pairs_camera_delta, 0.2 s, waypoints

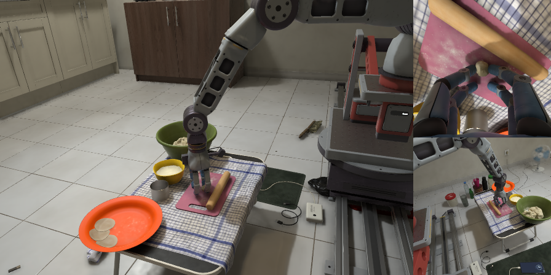R -21 170 1024, 5 89 44, 22 42 -88, 19, tips 19 -17 147, 18 18 146, -18 18 146, -18 -17 146. Camera 879, -5 -90 -44

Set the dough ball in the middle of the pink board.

position x=+0 y=+0 z=+0 grip=+13 thumb thumb_x=+0 thumb_y=-8 thumb_z=+0 index index_x=+0 index_y=+7 index_z=+0 middle middle_x=+0 middle_y=+8 middle_z=+0 ring ring_x=+0 ring_y=-8 ring_z=+0
